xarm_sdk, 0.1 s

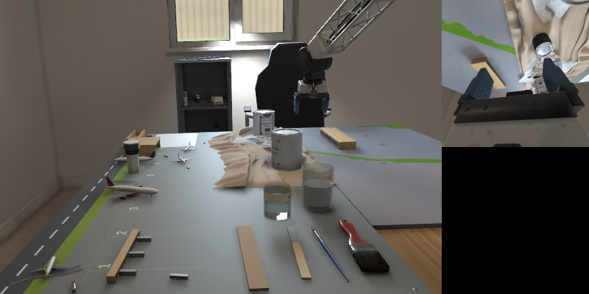R 1090 309 192, 24 0 -97, 1 100 0, 94. Camera -396 661 414, 97 -1 -23, -2 -100 -3
arm.set_servo_cartesian([1090.2, 309.1, 191.9, 179.9, 13.6, 179.5])
arm.set_gripper_position(848)

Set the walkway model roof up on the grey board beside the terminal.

arm.set_servo_cartesian([1045.1, 343.0, 191.7, 179.8, 12.7, 179.3])
